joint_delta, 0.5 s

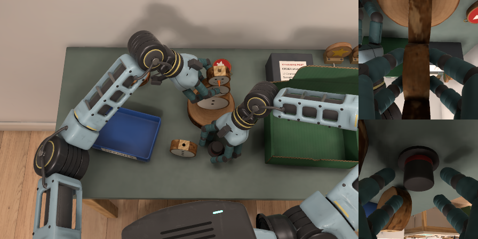R joints -48 120 37 128 -51 52 19, 339 -142 33, -18 48 -86, -94 -35 0, 49, tips 19 -33 131, 19 32 131, -19 27 132, -19 -27 131. L joints 74 2 -55 74 -92 84 54, 469 -152 153, -13 -64 -75, 98 -20 0, 19, tips 19 16 130, 19 -19 131, -19 -18 131, -19 17 131. Torso joints 548. Base. Camera 88 17 975, 35 -9 -93, -21 -98 1

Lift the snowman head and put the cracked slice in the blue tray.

R534483508500518538505497t500502500i500499500m500505500r500496500 L500500500501500500500485t500474487i500542473m500541473r500461473 B500500500
